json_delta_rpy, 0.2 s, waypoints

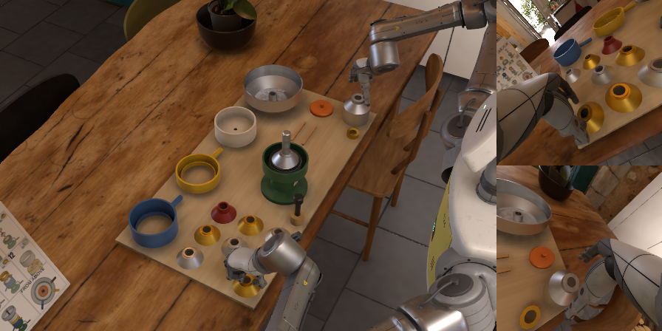R 375 -645 129, 0 0 -100, 42 -91 0, 104, tips 9 -11 133, 25 111 135, 7 113 135, -11 44 72. L 558 72 48, 0 0 -100, -97 25 0, 24, tips 15 -23 122, 17 -78 123, 7 -47 80, -11 -43 71. Base. Camera 314 924 1396, 18 -67 -72, -97 -25 -1

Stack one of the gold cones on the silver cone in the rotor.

{"right": {"position": {"x": -0.3, "y": -0.6, "z": 0.1}, "rotation": {"roll": 0.3, "pitch": -0.3, "yaw": 0.7}, "thumb": {"thumb_x": 0.5, "thumb_y": 0.8, "thumb_z": 0.1}, "index": {"index_x": -0.4, "index_y": 1.6, "index_z": -1.0}, "middle": {"middle_x": -0.3, "middle_y": 0.1, "middle_z": -0.3}, "ring": {"ring_x": 0.0, "ring_y": 0.0, "ring_z": 0.1}}, "left": {"position": {"x": -0.2, "y": -0.4, "z": -12.1}, "rotation": {"roll": 0.4, "pitch": 0.0, "yaw": -0.5}, "grip": 0.15, "thumb": {"thumb_x": 1.2, "thumb_y": -6.0, "thumb_z": 0.0}, "index": {"index_x": 1.1, "index_y": 6.1, "index_z": 0.0}, "middle": {"middle_x": 0.0, "middle_y": 0.6, "middle_z": -0.3}, "ring": {"ring_x": 0.0, "ring_y": 0.0, "ring_z": 0.1}}, "base": {"forward": -0.7, "left": 0.4, "turn_left": 0.0}}
